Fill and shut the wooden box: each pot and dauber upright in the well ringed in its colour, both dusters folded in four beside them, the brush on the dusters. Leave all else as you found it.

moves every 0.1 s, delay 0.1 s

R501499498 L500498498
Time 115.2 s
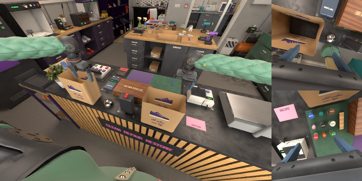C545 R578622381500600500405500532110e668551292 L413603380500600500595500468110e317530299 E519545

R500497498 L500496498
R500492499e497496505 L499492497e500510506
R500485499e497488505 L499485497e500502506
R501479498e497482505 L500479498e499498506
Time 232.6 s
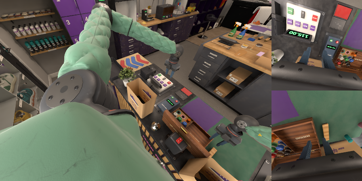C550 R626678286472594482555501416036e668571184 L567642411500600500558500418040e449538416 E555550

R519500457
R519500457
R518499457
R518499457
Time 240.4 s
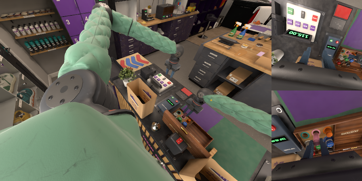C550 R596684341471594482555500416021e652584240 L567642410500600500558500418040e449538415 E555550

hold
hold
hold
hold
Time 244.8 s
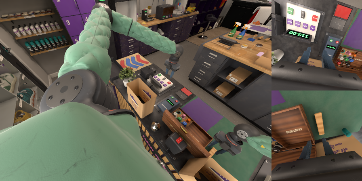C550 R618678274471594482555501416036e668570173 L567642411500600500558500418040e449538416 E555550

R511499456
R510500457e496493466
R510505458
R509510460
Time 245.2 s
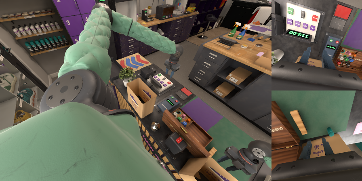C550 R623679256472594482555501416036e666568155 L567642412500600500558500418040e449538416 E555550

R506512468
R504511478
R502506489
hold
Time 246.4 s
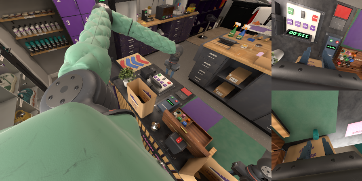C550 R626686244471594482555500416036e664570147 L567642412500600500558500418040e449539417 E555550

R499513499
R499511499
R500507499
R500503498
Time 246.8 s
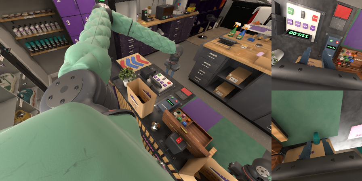C550 R625691244471594481555500417036e663573148 L567642412500600500558500418040e449538416 E555550

hold
hold
hold
R500499499499500500497
hold
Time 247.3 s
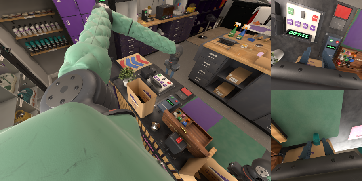C550 R626691244471594481555500416036e664573149 L567642412500600500558500418040e449539416 E555550

hold
R499499499501500500497
hold
R499499498500500500497
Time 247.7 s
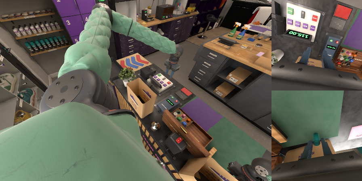C550 R625691244471594481555500416030e664573148 L567642412500600500558500418040e449538416 E555550

hold
R500499499500500500497
Re502499508
R500499499500500500497
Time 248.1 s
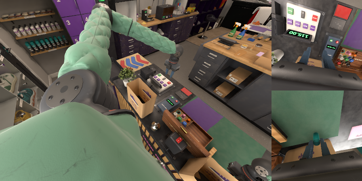C550 R626691244471594481555500416024e664572149 L567642412500600500558500418040e449538416 E555550

hold
R499499498500500500497
hold
R499499499500500500497
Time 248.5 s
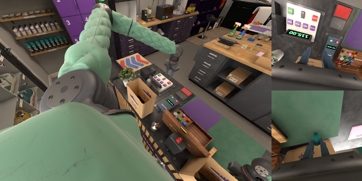C550 R625691244471594481555500416021e664572149 L567642412500600500558500418040e449539416 E555550

R500499499500500500497
R500499499500500500497
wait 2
R499486498
R499472498501499500500
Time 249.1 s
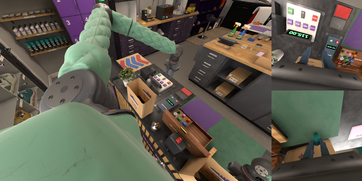C550 R625691244471594480555499416021e664571149 L567642412500600500558500418040e449539416 E555550

R500463499
R498461502e502483498
R494464517e506487515
R489472531500500500500e509494532
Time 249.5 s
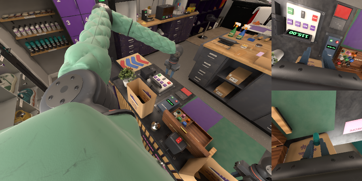C550 R625675245472594481556500417021e664564147 L567642412500600500558500418040e449539417 E555550

R486481539e510499544
R487490540e509503546
R488495541e507506549
R488496542e506505549
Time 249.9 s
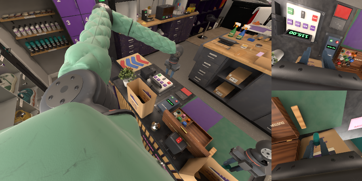C550 R620668262472594481556500417021e668564165 L567642412500600500558500418040e449538416 E555550

R487495542
R486496543
R486497544
R487498544
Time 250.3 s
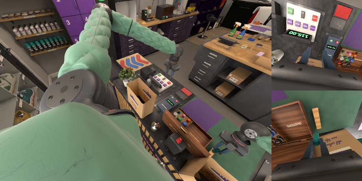C550 R614667282472594481556500417021e669567185 L567642411500600500558500418040e449538416 E555550

R486499543
R485499544e494506552
R485499541
R484498541
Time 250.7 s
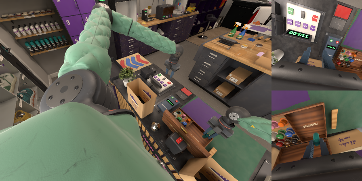C550 R608667301471594481556500417021e667569205 L567642411500600500558500418040e449538416 E555550

R482499542
R482499543
R483500542
R483501541
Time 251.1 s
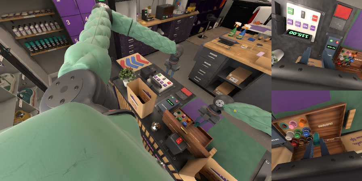C550 R600667321471594481556500417021e662572223 L567642411500600500558500418040e449538415 E555550

R483502540
R484502539
R484504539e478509544
R485509538
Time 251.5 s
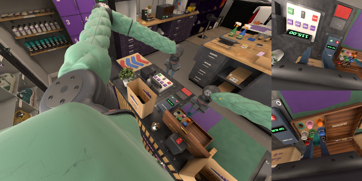C550 R593669339471594481556500417021e654575241 L567642410500600500558500418040e449538415 E555550

R489520529
R493529518
R497529507
R499523500
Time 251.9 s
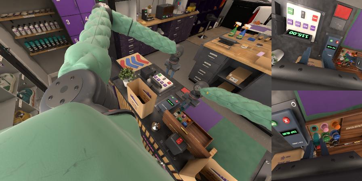C550 R589679350471594481556500417021e648582250 L568642410500600500558500418040e450538415 E555550

R501512497
R500503498
hold
hold
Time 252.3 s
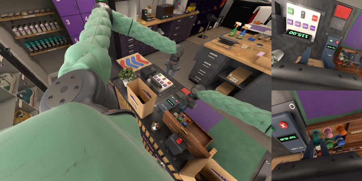C550 R589684350471594481556500417021e647584250 L567642410500600500558500418040e449538415 E555550

hold
hold
hold
R500499498
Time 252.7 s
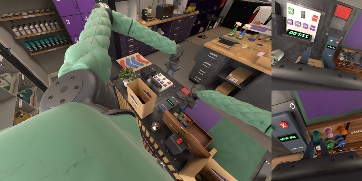C550 R589684350472594481556500417021e647584250 L567642410500600500558500418040e450538415 E555550

R500501498
R499502498
R499503499
R499504499
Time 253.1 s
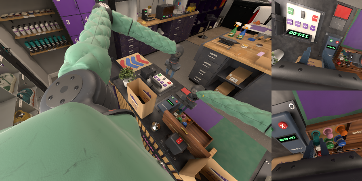C550 R589685351472594481556500417021e646585250 L567642410500600500558500418040e450538415 E555550

R500504498
R500503498
R500503498
R499503498
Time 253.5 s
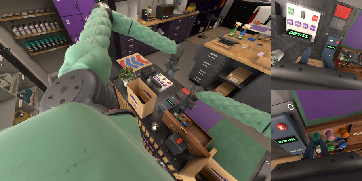C550 R589688350471594481556500417021e646587250 L567642410500600500558500418040e450538415 E555550

R499503498
R499502499
R500501499
hold
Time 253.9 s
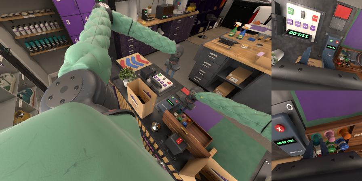C550 R589689350471594481556500417021e645588250 L567642410500600500558500418040e450538415 E555550

hold
hold
R500498498500500500507
hold
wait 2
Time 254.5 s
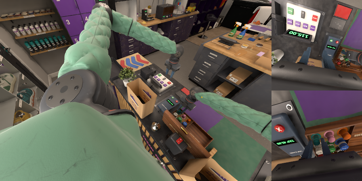C550 R589689350471594481556500417028e646588250 L567642410500600500558500418040e450538415 E555550

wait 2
R499488499500501499500 L504500497500503500500
R500476499 L510502497500507500500
R505470499501500499500 L515503496500509500500
R512471498501499499503 L517503495501511500500
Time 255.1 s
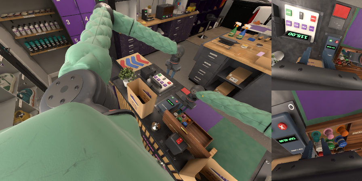C550 R590683350472594481555500417028e648583249 L570643410500600499552500415040e455538415 E555550

R524472498501499498500 L519503495501512500500
R535474497502499497504 L519504496500513500500
R542477497502499497500 L518504496500512500500
R545481497502499498500 L518504496500512499497e529502500
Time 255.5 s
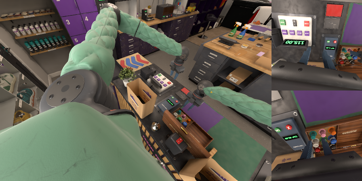C550 R601672350476596484556500417032e652574244 L578646409499600500535500406040e463539416 E555550

R547486497502499498500 L518504496500512499497
R545492497501499497500 L518504495501512500500
R541496498502499497500 L518504496501512500500
R541497498502500497503 L518504495500512500500
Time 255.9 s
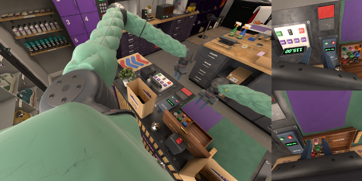C550 R621667350479597485558500418032e656571239 L587648408500600500517500401037e472539416 E555550

R540498498502500497500 L517504496500512500500
R540498498502500497500e499499502 L518504496500512500500
R540499498502500496500 L518504496500512500500
R540499498502500496500 L519504495500512499500
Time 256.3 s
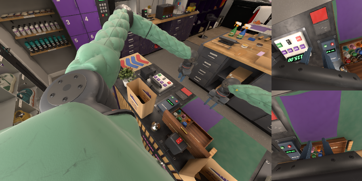C550 R639667350483598488557500418035e657568236 L595651407499600500499500400037e481541415 E555550

R542499498502500497500 L519504495500512499500
R542498498503500497500 L518504496501512500500e531505495
R542499498503500497500 L517505496501512500500
R542499499502500497500 L518504495500512500497
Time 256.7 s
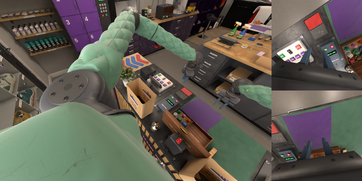C550 R658667350488599492558500418035e658568233 L603654405500600500480500402037e490541414 E555550

R542498500502500497500 L518504496500512500497
R541498500502500496500 L518504496500512499500
R533499499502500497500 L518504496500512499500
R522498499502500498500 L518504496501512500500
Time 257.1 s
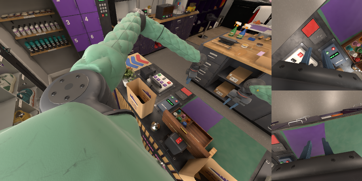C550 R676667350492600494557500418035e657569234 L611656404500600500462500407034e497544412 E555550

R511498498 L518504496501512500500
L518503495500512500500e530510491
L514502496500509500500
L509501497501506499500
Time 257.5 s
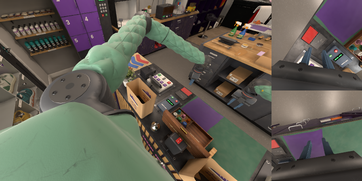C550 R680666350493600495557500418035e657569234 L619658403500600500446500416034e505545410 E555550

L504499499501503499500
L500498499500501500500
L499498498
hold
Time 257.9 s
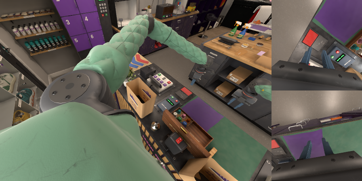C550 R680666350493600495557500418035e657568234 L620658403500600500443500418034e505546410 E555550

L501499498
R500499498500496500500 L504500496500501500500e517506495
R499499497500491500500 L508503494500503500500
R498499497501487499500 L512506492500504500500
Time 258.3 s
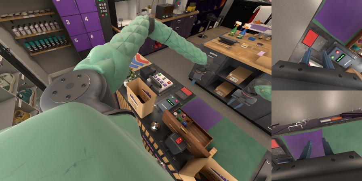C550 R680668350493600495561500421035e657570234 L622661402500600500442500419034e508548409 E555550

R498501496501485499500 L514509490501505500500
R499498497501484500500 L516507490501506500500
R498500497501483500500 L514508490500506500500
R498502497501484500500 L513509492500505500500
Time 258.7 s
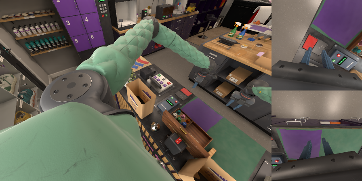C550 R679669349495600495578501437035e657570233 L628666399500600500435500424034e515552407 E555550

R497502497501484500500 L513509491500505499500
R498502497501483500500 L513510491500506499500e525515488
R498503496501483499500 L512510492500506500500
R498504496502484499500 L512509492501505500500
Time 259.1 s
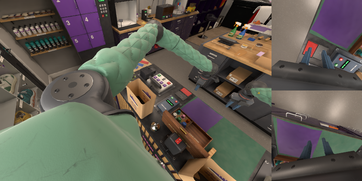C550 R679670349496600495591501459035e658570232 L634670396500600500429500430034e522554403 E555550

R498505496502484500500 L511511492501505500500
R498506496501484500500 L510511493500506500500
R498506496501484500500 L509512493500506500500
R498507496501484500500 L509512493500505499500
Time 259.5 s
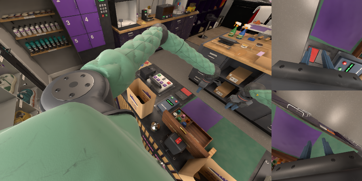C550 R678673348498600497598502483035e657572231 L639676393500600500423500436034e527559401 E555550

R498508496501483500500 L509511493501505499500
R498509496501483500500 L507512494501506500500
R498509496501484499500 L506512493500506500500e521518486
R498510496501484499500 L506512493500505500500
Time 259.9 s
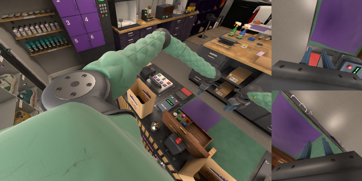C550 R677678347499600497600502508035e657574231 L643682391500600500418500442034e531563398 E555550

R498510496501483500500 L506512495501504500500
R498511496501484500500 L505514495
R498512496501484500500 L505514495500501500500
R497514496501484500500 L504515496
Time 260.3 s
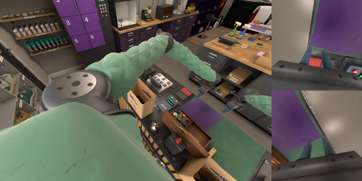C550 R676683346500600498595501533035e657577230 L645688389500600500416500446034e535568395 E555550

R497515496501485500500 L504515496
R498519496501488499500 L503516495
R499524496501492499500 L502515496e515521485
R498525496501496500500 L501512497e514518486
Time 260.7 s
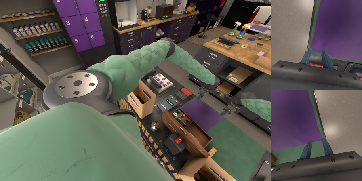C550 R676692345500600500586500551035e656582230 L647696388500600500415500447034e538574392 E555550

R498521496 L501508497e512516487
R499510497
R499503498 L499499499
hold
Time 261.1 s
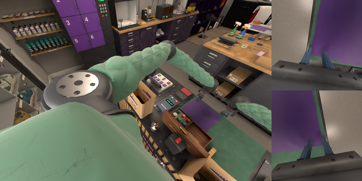C550 R675700344500600500585500553035e654586231 L648700387500600500415500447034e539575391 E555550

hold
hold
R500498499
hold
R500497499
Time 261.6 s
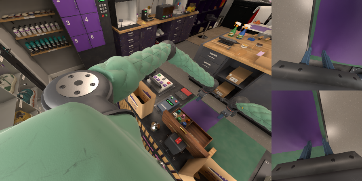C550 R675700344500600500585500553035e654586231 L648700388500600500415500447034e539575391 E555550

hold
hold
hold
R499499499
R499500499 L500499499
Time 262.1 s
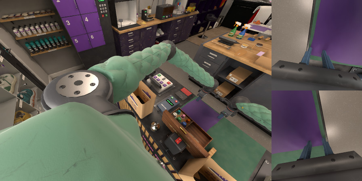C550 R675699344500600500585500553035e654586231 L648700388500600500415500447034e539575391 E555550

L500500499
R500500499 L499500498
L499500498
R499500499500500500497
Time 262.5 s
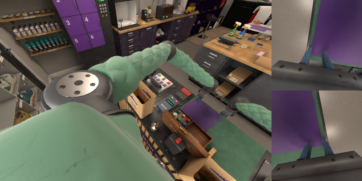C550 R676700344500600500585500553035e654587231 L648700388500600500415500447034e539576391 E555550

R499500499500500500496
R499500499500500500510
R499500499500500500503
hold
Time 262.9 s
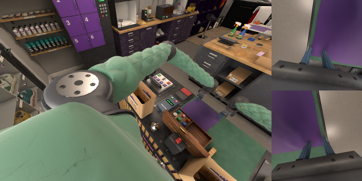C550 R676700344500600500585500553044e654587232 L648700388500600500415500447034e540576391 E555550

R499499498500500500497
R500499498500500500490
R500500498500500500490
R500500498500500500497
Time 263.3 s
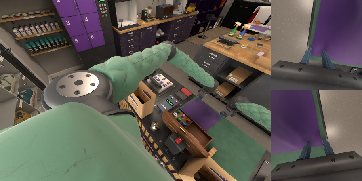C550 R676700344500600500585500553029e654587232 L648700388500600500415500447034e540576391 E555550

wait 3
R499499499
hold
hold
R499500498500500500493 L499500498500500500493
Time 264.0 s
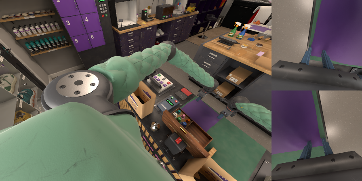C550 R676700344500600500585500553035e654587232 L648700388500600500415500447034e540576391 E555550

hold
R499499499501500500493
L499500499500500500493
R500500498500500500493
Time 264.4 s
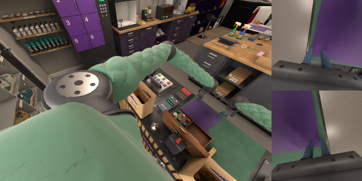C550 R676700344500600500585500553022e654587232 L648700388500600500415500447020e540576391 E555550

L499499499500500500493
R499499499500500500494
L499500499500500500495
R499500498500500500497
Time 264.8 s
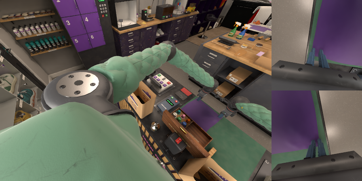C550 R676700344500600500585500553009e654587232 L648700388500600500415500447008e540576391 E555550

L499500498500500500497
R499499499500500500497
hold
hold
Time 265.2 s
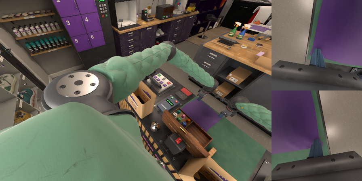C550 R676700344500600500585500553000e654587232 L648700388500600500415500447000e540576391 E555550

R499500499
L499499499
hold
R499499499 L499500498
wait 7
R500500499
hold
R499499498
hold
hold
hold
